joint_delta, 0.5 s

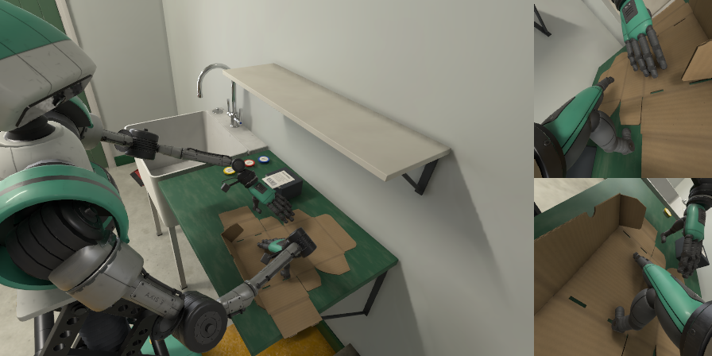R joints 30 22 -26 71 60 -80 -75, 485 -165 -4, 1 -11 -99, 6 99 -10, 96, tips 15 16 107, 28 148 91, 5 158 96, -15 144 97, -39 124 84. L joints 50 23 -63 60 87 -41 -56, 572 39 21, 15 -12 -98, -37 91 -16, 96, tips 16 -16 107, 27 -143 97, 4 -153 102, -17 -145 97, -38 -123 85. Torso joints 371. Base. Camera 99 -642 807, 45 67 -59, 84 -53 5

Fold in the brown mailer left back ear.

R505494487476490498489499t500500500i500501499m508491511r501496504 L542432438410395502563500t500500500i500501500m500500500l500500500
